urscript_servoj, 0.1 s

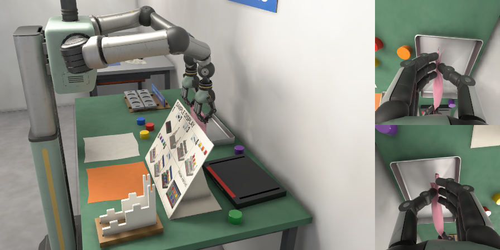R joints 102 18 -119 81 -67 15 -27, 596 -128 945, 0 -1 -100, -100 0 0, 0, tips 0 -10 143, 23 5 145, 0 8 146, -23 5 145. L joints 102 13 -117 79 -67 15 -22, 592 75 948, 0 -1 -100, 100 1 0, 1, tips 0 9 143, 23 -7 146, 0 -10 146, -23 -6 146. Torso joints 784. Base. Camera 90 -1537 1617, 26 87 -43, 96 -28 1
servoj([1.7796, 0.3218, -2.0751, 1.4168, -1.1710, 0.2578, -0.4789]) # right
rq_move(254) # right
set_thumb([0.000, -0.010, 0.143]) # right
set_index([0.023, 0.005, 0.145]) # right
set_middle([0.000, 0.008, 0.146]) # right
set_ring([-0.023, 0.005, 0.145]) # right
servoj([1.7721, 0.2214, -2.0499, 1.3853, -1.1669, 0.2659, -0.3877]) # left
rq_move(253) # left
set_thumb([0.000, 0.009, 0.143]) # left
set_index([0.023, -0.007, 0.146]) # left
set_middle([0.000, -0.010, 0.146]) # left
set_ring([-0.023, -0.006, 0.146]) # left
set_torso([0.784])
set_base([0.000, 0.000, 0.0000])

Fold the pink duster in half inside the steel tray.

servoj([1.8138, 0.3365, -2.0596, 1.4536, -1.1986, 0.2733, -0.4643]) # right
rq_move(255) # right
set_thumb([0.000, -0.009, 0.143]) # right
set_middle([0.000, 0.005, 0.146]) # right
set_ring([-0.023, 0.006, 0.145]) # right
servoj([1.8183, 0.2285, -2.0551, 1.4272, -1.1730, 0.2947, -0.3603]) # left
rq_move(254) # left
set_thumb([0.000, 0.007, 0.142]) # left
set_index([0.023, -0.007, 0.145]) # left
set_middle([0.000, -0.007, 0.145]) # left
set_ring([-0.023, -0.007, 0.146]) # left
